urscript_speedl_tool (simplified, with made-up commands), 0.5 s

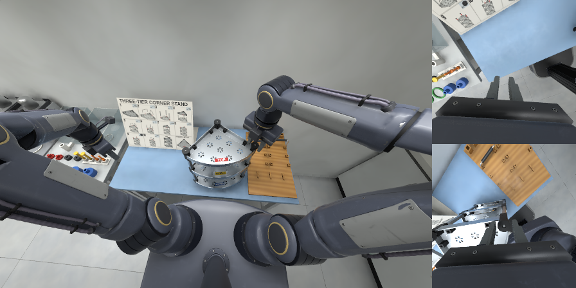R 145 446 291, 0 100 0, 71 0 -71, 35. L -446 553 304, 0 100 0, 82 0 -57, 20. Base. Camera 784, 0 83 55, 100 0 0

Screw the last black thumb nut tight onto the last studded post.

right: speedl(in_tool([0.002, 0.000, 0.000, 0.01, 0.00, -2.08]), a=5)
right: rq_move(174)
left: speedl(in_tool([0.000, 0.000, 0.000, 0.00, 0.00, 0.00]), a=5)
left: rq_move(210)
set_base([0.000, 0.000, 0.000])
